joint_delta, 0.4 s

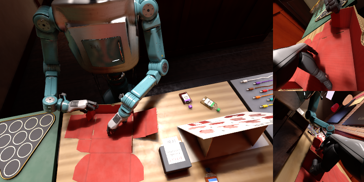R joints 9 24 -12 101 89 -75 -76, 374 -103 70, 3 52 -86, 6 85 52, 31, tips 16 15 107, 16 78 107, 6 44 75. L joints 29 13 -41 92 33 -60 -14, 473 18 12, 3 -3 -100, -60 80 -4, 75, tips 15 18 119, 16 -101 125, 6 -44 74. Torso joints 278. Base. Camera 785 153 808, -57 0 -82, 8 100 -6

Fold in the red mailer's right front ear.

R578454347525253519681499t499501500i500500500m500500500 L503495493475496495496485t500498501i501511503m500500499 T499 B500500500
